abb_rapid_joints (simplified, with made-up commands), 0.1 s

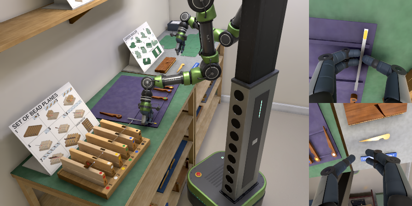R joints -11 17 91 43 -107 88, 553 -54 173, 11 5 -99, 41 -91 0, 24, tips 0 -21 145, 12 20 146, -12 20 146. L joints 53 -15 100 -38 -74 -101, 212 493 8, 2 -2 -100, -56 83 -2, 3, tips 0 12 128, 12 -8 131, -12 -9 130. Torso joints 830. Base. Camera -846 1149 972, 69 -47 -55, -60 -80 -8
T_ROB_R: MoveAbsJ [-10.8,17.3,90.6,42.6,-106.6,87.6], v10, fine, tool0;
T_ROB_R: g_MoveTo 23.9;
T_ROB_R: Set_thumb [0.0,-21.1,145.2];
T_ROB_R: Set_index [11.5,19.9,146.4];
T_ROB_R: Set_middle [-11.5,19.8,146.5];
T_ROB_L: MoveAbsJ [52.5,-15.4,100.5,-37.8,-74.3,-101.4], v10, fine, tool0;
T_ROB_L: g_MoveTo 3.5;
T_ROB_L: Set_thumb [0.0,12.0,127.9];
T_ROB_L: Set_index [11.5,-7.9,130.6];
T_ROB_L: Set_middle [-11.5,-9.3,130.4];
Set_torso [830.0];
Set_base [0.0,0.0,0.0];

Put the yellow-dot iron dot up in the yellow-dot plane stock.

T_ROB_R: MoveAbsJ [-10.8,17.3,90.8,42.6,-106.7,87.7], v10, fine, tool0;
T_ROB_R: g_MoveTo 24.0;
T_ROB_R: Set_thumb [0.0,-20.7,145.1];
T_ROB_R: Set_index [11.5,19.7,146.3];
T_ROB_R: Set_middle [-11.5,19.7,146.4];
T_ROB_L: MoveAbsJ [52.5,-15.4,99.9,-37.5,-74.0,-101.3], v30, fine, tool0;
T_ROB_L: g_MoveTo 0.4;
T_ROB_L: Set_thumb [0.0,3.9,123.4];
T_ROB_L: Set_index [11.5,-2.8,126.9];
T_ROB_L: Set_middle [-11.5,-3.1,126.8];
Set_base [-0.1,0.1,0.0];
